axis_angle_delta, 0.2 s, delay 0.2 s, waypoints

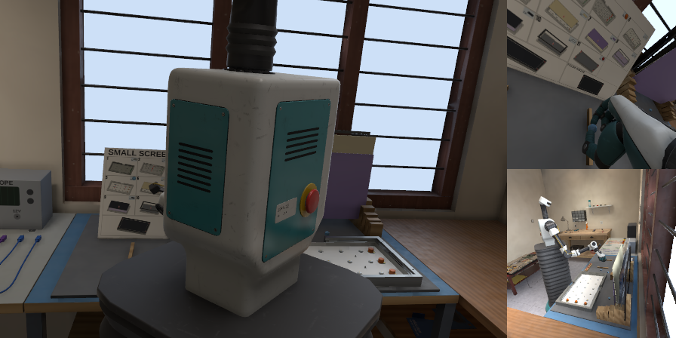R 462 -436 892, 0 0 -100, 40 -92 0, 3, tips 18 34 106, 18 60 108, 6 45 63, -10 43 56, -22 42 51. Base. Camera -355 480 1433, 54 -80 -25, -81 -57 8

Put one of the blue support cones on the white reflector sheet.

position: -7.6 -6.6 0.0; rotation: 0.01 0.02 -1.00 17.8; gripper: 0.0; thumb: 0.1 0.8 -0.4; index: 0.2 -0.9 -0.5; middle: 0.0 0.0 0.0; ring: 0.0 0.0 0.0; little: 0.1 -0.1 0.1
base: 0.1 0.0 0.0
